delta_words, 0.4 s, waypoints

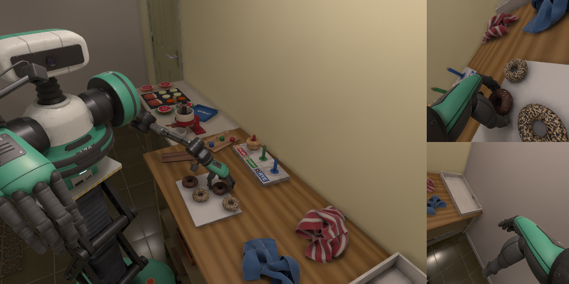R -232 304 267, 0 100 0, 85 0 -53, 96, tips 15 -12 123, 21 106 124, 4 106 125, -13 107 122, -28 104 102. L 32 809 866, 1 100 1, -98 1 18, 66, tips 16 -7 124, 23 -87 126, 6 -88 125, -10 -40 65, -21 -39 59. Base. Camera 841, 0 55 83, 100 0 0

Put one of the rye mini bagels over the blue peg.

R right 0 L right 7 up 28 away 2 close 17t500495500i500502500m500505500r500500496l500500496 B500500500
